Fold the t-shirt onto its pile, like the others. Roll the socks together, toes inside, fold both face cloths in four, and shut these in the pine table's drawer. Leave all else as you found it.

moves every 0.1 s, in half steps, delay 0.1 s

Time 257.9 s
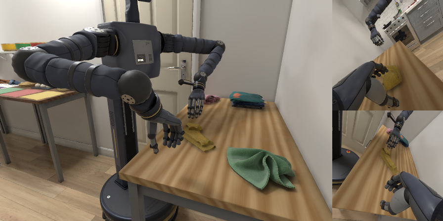C519 R492566367499600500560500580034t515522624i521571625m504572625r487572622l472574609e408507373 L527576457492596473528529592080t515499625i521405626m504403625r487405622l473409608e578500551

L499490492504500498500t500496500i500509500m500511500r500505500l500503500
L499490492504500498500t500496500i500504500m500505500r500505500l500503500
L499494492504500498500i500509500m500505500r500505500l500505500
L497498490504500498500t500497500i500503500m500505500r500505500
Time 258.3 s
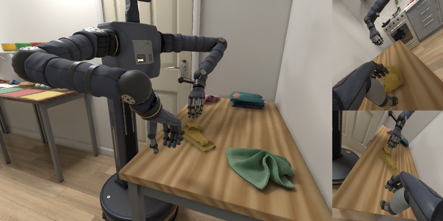C519 R492566367499600500560500580034t515522624i521571625m504572625r487572622l472574609e408507373 L527574456493597476528525593066t515494625i521413626m504413626r487411622l473413609e579495547

L497500488t500496500i500504500m500505500r500505500l500505500
L497502488503500500500i500504500m500505500r500505500
L496502489t500491500m500505500r500505500l500505500
L496502489503500500500t500496500i500504500m500505500r500505500
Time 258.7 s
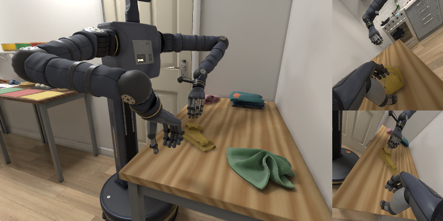C519 R492566367499600500560500580034t515522624i521571625m504572625r487572622l472574609e408507373 L526574453494598479529522593058t515490625i521417626m504419626r487417622l473418609e579494542

L496502489503500500500t500491500i500505500m500505500r500505500l500505500
L497502488503500500500t499496500i500505500m500505500r500505500l500504500
L497502488503500500500t499496500i500506500m500505500r500505500l500505500
L496502489t500496500i500506500m500505500r500505500l500504500
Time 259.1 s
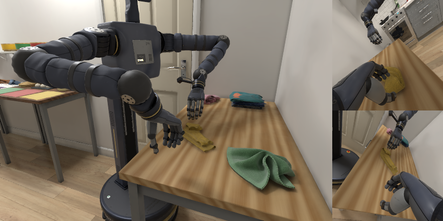C519 R492566367499600500560500580034t515522624i521571625m504572625r487572622l472574609e408507373 L525575451494598481529520594044t515482625i521423626m504425626r487423622l473423609e580493537

L496500492501500498500t500495500i500505500r500505500
L498500496t500497499i500503499
Lt501490498i500507499m500503499
Lt500499500i500501500m500501500
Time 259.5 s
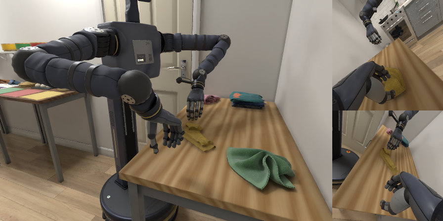C519 R492566367499600500560500580034t515522624i521571625m504572625r487572622l472574609e408507373 L525575449495598482529519594034t515478625i521429626m504429626r487429622l472427609e579493534

Li500499500
L502504501t500502500i500499500m500501500r500501500l500501500
L503512502496502502500t500501500i500499500m500501500
L506520505493502502500t500498500i500501500r500502500l500502500
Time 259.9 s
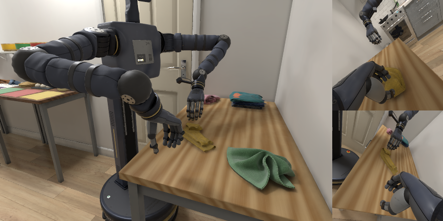C519 R492566367499600500560500580034t515522624i521571625m504572625r487572622l472574609e408507373 L525575449495598482529519594031t515476624i521431625m504431625r487429622l472427609e579493534

L508522506493502502500t500493499i500504499m500502499
L506522505493504502500t500499500i500501500m500501500r500502500l500503500
L505522504t500492498i500504499m500503499l500502500
L505520504496502502500t500501501i500500501m500501501
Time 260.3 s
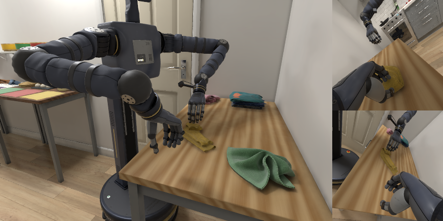C519 R492566367499600500560500580034t515522624i521571625m504572625r487572622l472574609e408507373 L526580450492597477531524592024t515472624i521433625m504432625r487431622l472429609e579500539

L503516502t500495499i500502500m500501500r500505500l500504500
L500512500t500504502i500499501r500501500l501500500
L500512497t500503501l500499500
L500508497m500499500r500498500l500498500
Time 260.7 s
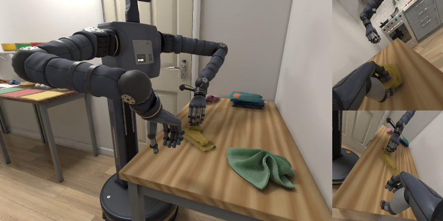C519 R492566367499600500560500580034t515522624i521571625m504572625r487572622l472574609e408507373 L527584450491597475531526591021t515470624i521434625m504434625r488435622l472433609e578504541

L500504500
hold
hold
hold
hold
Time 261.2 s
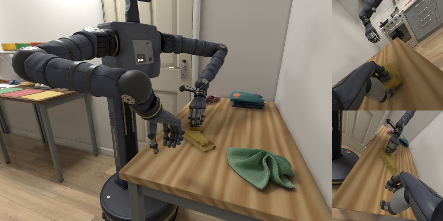C519 R492566367499600500560500580034t515522624i521571625m504572625r487572622l472574609e408507373 L527585450491597475531526591025t515473625i521433626m504433625r487433622l472431609e578505541

hold
L500502500
hold
L498504499
L498504499
L498504499
